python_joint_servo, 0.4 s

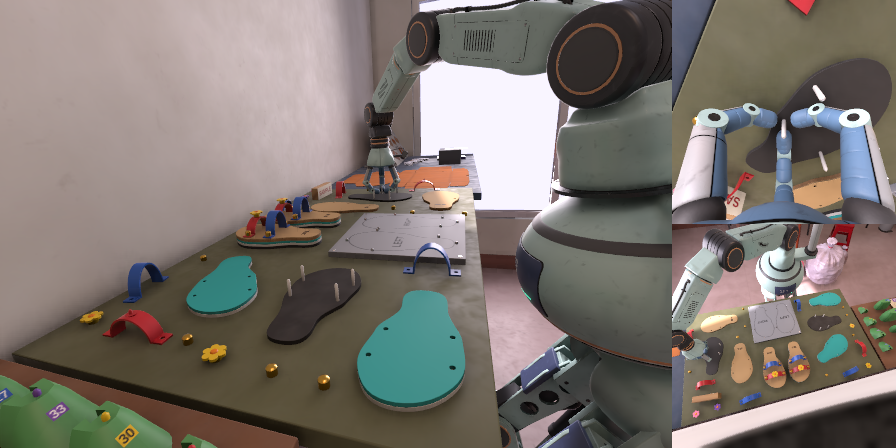R joints 51 63 52 8 59 -155, 397 -529 8, 0 -1 -100, -18 98 -1, 18, tips 0 -17 132, 15 9 133, -15 9 133. Torso joints 261. Base. Camera 161 571 254, 33 -90 -29, -94 -32 -8
arm.servo_j([0.889, 1.103, 0.914, 0.132, 1.026, -2.703])
arm.gripper.move(0.018)
arm.move_thumb(0.000, -0.017, 0.132)
arm.move_index(0.015, 0.009, 0.133)
arm.move_middle(-0.015, 0.009, 0.133)
torso.move(0.261)
base.move(0.000, 0.000, 0.000)

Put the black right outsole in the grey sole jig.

arm.servo_j([0.889, 1.103, 0.915, 0.132, 1.026, -2.703])
arm.gripper.move(0.003)
arm.move_thumb(0.000, -0.010, 0.132)
arm.move_index(0.007, 0.004, 0.133)
arm.move_middle(-0.007, 0.004, 0.133)
